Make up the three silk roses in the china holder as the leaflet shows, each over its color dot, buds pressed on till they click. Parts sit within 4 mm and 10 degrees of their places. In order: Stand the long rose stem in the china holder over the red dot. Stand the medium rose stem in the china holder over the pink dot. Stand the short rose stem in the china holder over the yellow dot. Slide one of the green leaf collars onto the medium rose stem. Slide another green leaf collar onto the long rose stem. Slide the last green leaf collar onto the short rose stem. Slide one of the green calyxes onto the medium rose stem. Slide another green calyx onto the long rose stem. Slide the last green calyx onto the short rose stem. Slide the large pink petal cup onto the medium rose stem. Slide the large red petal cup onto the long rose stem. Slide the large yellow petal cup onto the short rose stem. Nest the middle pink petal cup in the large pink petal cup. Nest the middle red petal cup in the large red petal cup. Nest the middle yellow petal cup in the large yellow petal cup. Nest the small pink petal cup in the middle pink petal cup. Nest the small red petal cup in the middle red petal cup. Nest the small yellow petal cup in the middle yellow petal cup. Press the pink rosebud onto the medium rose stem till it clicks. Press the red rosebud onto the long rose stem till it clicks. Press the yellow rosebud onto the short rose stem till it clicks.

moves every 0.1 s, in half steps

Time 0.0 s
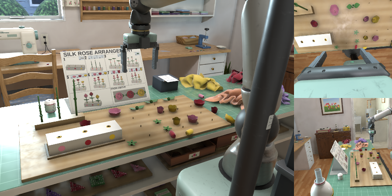C523 R494563468500600500589500545110e566489416

hold
R488494503
R467486510502500501460
R436490518507500504460
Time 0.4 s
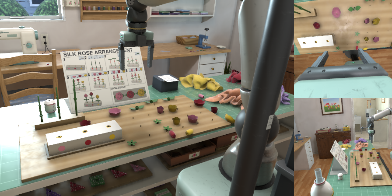C523 R489561470499600502589500545083e564490417

R409500525509500504460
R390510531512500505460
R385516533512500505465
R385516533512500505500
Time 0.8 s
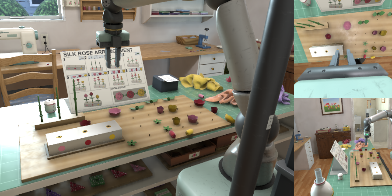C523 R465563476496599509589499545024e548495425

R381516536510500508500
R383516533510500508500
R385516533512500507500
R388524532512500507500
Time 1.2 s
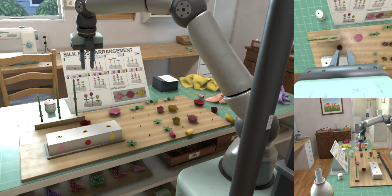C523 R439567484491598517589500545024e528508433

R401532531512500505500
R427538522510500506500
R456542513507500504500
R481530507
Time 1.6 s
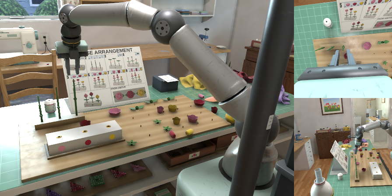C523 R426575487489597523589500545024e515521437

hold
hold
hold
R498504500
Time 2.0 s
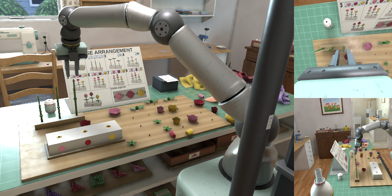C523 R425576488489597523589500545024e514521437

R496518501
R492536502
R494548501
R498550500
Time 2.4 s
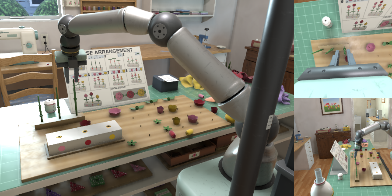C523 R424583488489597523589500545024e513523437

R500548500
R500546500
R500536500
R500524500500500500497
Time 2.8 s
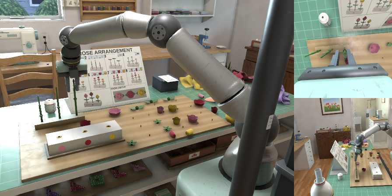C523 R424593488489597523589500545024e512523437

R502512500
R500504500500500500497
hold
R500500500500500500497
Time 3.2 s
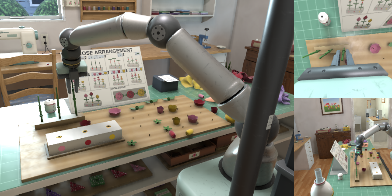C523 R424595488489597523589500545015e512524438

hold
R500500500500500500497
hold
R500500500500500500497
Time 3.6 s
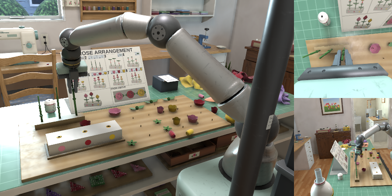C523 R424595488489597523589500545008e512524438

hold
R500496500
R500478500
R500456498
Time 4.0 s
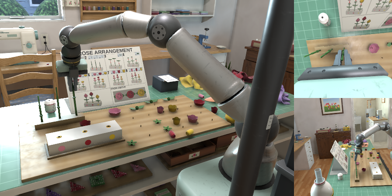C523 R424591488489597523589500545008e512523437

R501444496
R505440486
R518446458500500500497
R532454428
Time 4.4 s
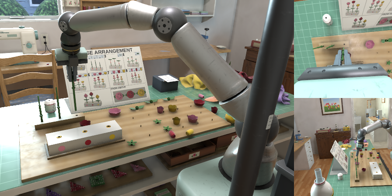C523 R427579481489597523589500545007e516518434

R541466409
R546478402
R547484400500500500500
R545486400
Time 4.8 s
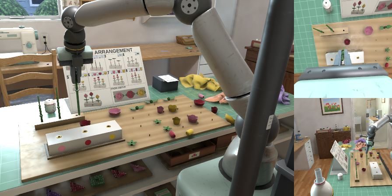C523 R437574460488596524589500545007e528504422

R543496407
R536508419
R522524447
R510532475
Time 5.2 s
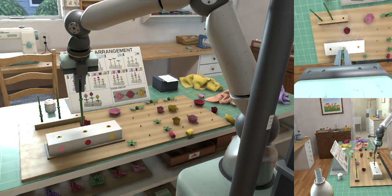C523 R443576446488596524589500545007e537498415

R504522493
hold
R500500500
hold
R498502500
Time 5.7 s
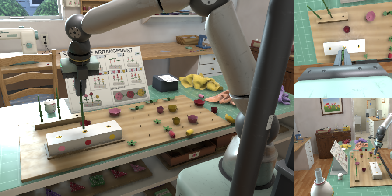C523 R444579445488597523589500545007e537498415

R496510499
R494518500
R496520499
R500518500
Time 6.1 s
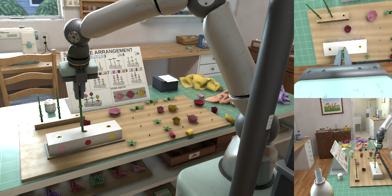C523 R443582445488597523589500545007e535499415

R502518500
R500524500
hold
hold
R500514500
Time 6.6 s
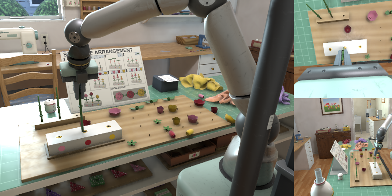C523 R443582444488596524589500545007e535499415

R500502500
R500492500
R500484500
R500486500
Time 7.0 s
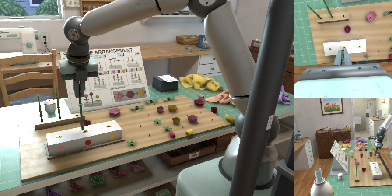C523 R443580444488597523589500545007e536499415

R500494500
hold
hold
R505506503
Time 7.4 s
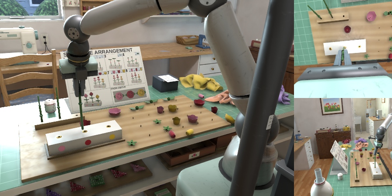C523 R443580445488597523589500545007e536499415

R510514506
R508516506
R503516503
R500516500
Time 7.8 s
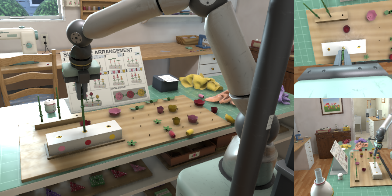C523 R445583445488597523589500545007e536499415

R500516500
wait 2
R500500500
hold
R500504500
